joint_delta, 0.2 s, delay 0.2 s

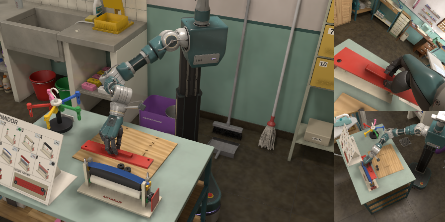R joints 20 61 -2 95 38 -77 43, 551 -503 216, 9 3 -100, 79 -61 5, 13, tips 15 32 124, 24 60 126, 6 60 125, -10 42 56, -22 42 51. Torso joints 816. Base. Camera 1717 -585 1171, -81 20 -55, 23 97 2

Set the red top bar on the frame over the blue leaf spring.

R640455424376499491432487t502518493i498489496m500492497r500500501l500500500 B500500500
